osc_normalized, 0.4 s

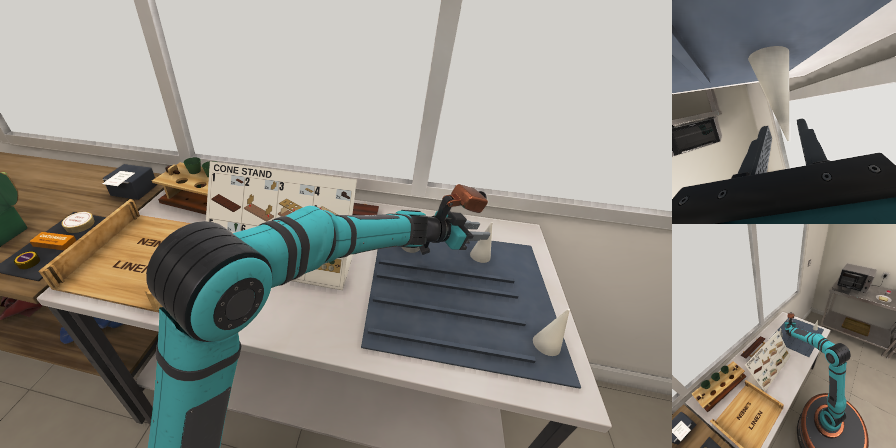R 799 -523 108, 49 -84 -24, 86 50 0, 35. Camera -16 -319 700, 77 18 -61, 24 -97 1

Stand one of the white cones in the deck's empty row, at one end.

[0.060, -0.100, -0.089, -0.004, -0.001, -0.002, 0.47]
